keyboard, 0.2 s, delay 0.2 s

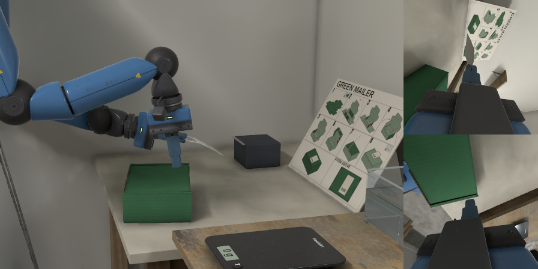R -57 386 1353, 14 99 1, 99 -14 3, 0. L -53 396 1621, 98 20 -7, 21 -98 7, 0. Base. Camera 1379, 0 23 97, 100 0 0

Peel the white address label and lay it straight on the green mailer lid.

L> a24 f1 s38 e2 j1 x1
